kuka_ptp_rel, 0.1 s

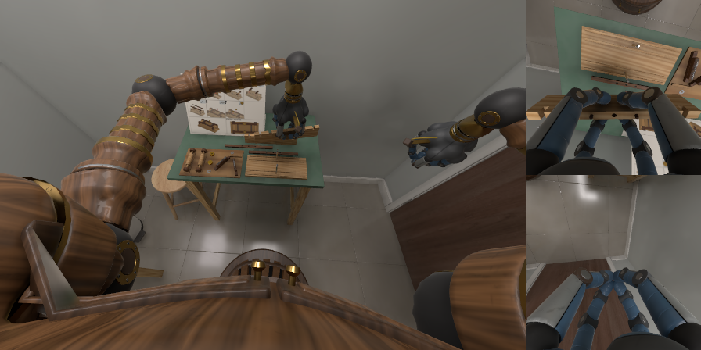R joints 89 80 -83 128 69 -94 76, 556 -510 217, 27 -15 -95, 72 -62 31, 5, tips 0 -13 178, 11 0 179, 0 12 178, -12 0 178. L joints 21 83 -85 99 79 -95 46, 665 -30 179, 7 0 -100, -86 51 -6, 24, tips 0 22 177, 21 1 177, -1 -21 177, -21 -1 177. Torso joints 302. Base. Camera 104 5 731, 52 6 -85, 12 -99 0

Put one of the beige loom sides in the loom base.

R: GRIP(0.0)
L: PTP_REL {A1 1.22, A2 -0.57, A3 -0.60, A4 1.03, A5 0.28, A6 -0.30, A7 -2.93}
L: GRIP(8.6)
